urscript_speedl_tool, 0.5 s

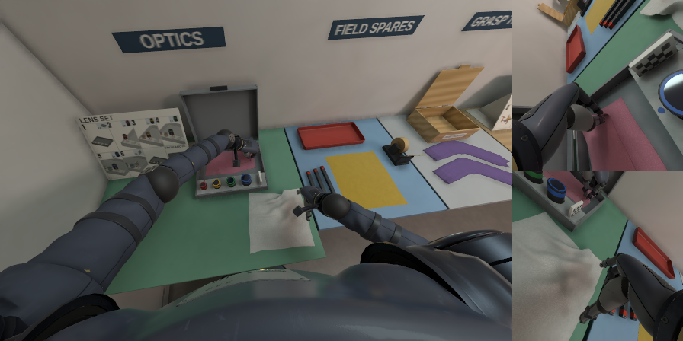R 192 661 264, 1 100 -7, -20 7 98, 72, tips 15 -12 123, 15 106 124, 6 44 74, -10 41 66, -22 39 60. L -28 675 522, -7 97 23, -96 0 -29, 0, tips 14 -39 125, 16 -52 126, 6 -45 63, -10 -43 56, -22 -42 51. Base. Head -9 57. Camera 1508, 0 84 55, 100 0 0

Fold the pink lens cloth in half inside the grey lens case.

speedl(in_tool([0.000, 0.000, 0.000, 0.00, 0.00, 0.00]), a=5) # right
rq_move(64) # right
set_thumb([0.000, 0.000, 0.000]) # right
set_index([0.000, 0.000, 0.000]) # right
set_middle([0.000, 0.000, 0.000]) # right
set_ring([0.000, 0.000, 0.000]) # right
set_little([0.000, 0.000, 0.000]) # right
speedl(in_tool([-0.013, 0.003, -0.023, 0.00, 0.00, 0.00]), a=5) # left
rq_move(255) # left
set_thumb([0.000, 0.000, 0.000]) # left
set_index([0.000, 0.000, 0.000]) # left
set_middle([0.000, 0.000, 0.000]) # left
set_ring([0.000, 0.000, 0.000]) # left
set_little([0.000, 0.000, 0.000]) # left
set_base([0.000, 0.000, 0.000])
set_head([0.00, 0.00])
